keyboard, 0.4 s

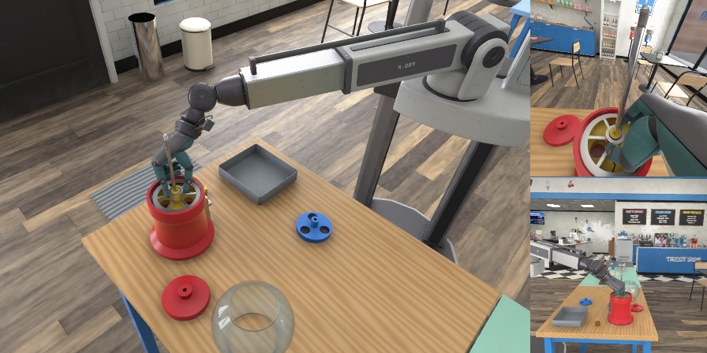R -193 663 653, 18 88 -44, -92 0 -38, 10, tips 15 26 122, 15 69 123, 7 33 78, -8 29 70, -17 30 61. Base. Camera 835, 2 68 73, 100 -3 0

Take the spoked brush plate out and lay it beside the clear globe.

> r71 x10 middle 0 -1 -4 ring 0 0 -3 little 0 0 -1
